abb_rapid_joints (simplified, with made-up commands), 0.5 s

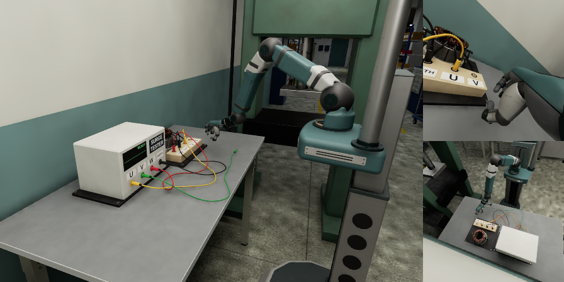R joints 16 56 104 -38 12, 677 -158 75, 38 2 -93, 85 -42 33, 14, tips 18 27 106, 17 68 108, 7 44 74. Torso joints 707. Base. Camera -16 1090 572, 45 -83 -34, -87 -49 2
MoveAbsJ [16.3,56.0,104.4,-37.8,11.7], v10, fine, tool0;
g_MoveTo 14.2;
Set_thumb [17.8,26.5,106.2];
Set_index [17.2,67.6,107.6];
Set_middle [6.5,43.9,73.9];
Set_torso [706.6];
Set_base [0.0,0.0,0.0];

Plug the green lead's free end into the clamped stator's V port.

MoveAbsJ [19.1,52.3,110.0,-34.5,-10.6], v150, fine, tool0;
g_MoveTo 14.3;
Set_thumb [17.8,26.4,106.1];
Set_index [17.3,68.2,106.9];
Set_middle [6.5,43.9,74.0];
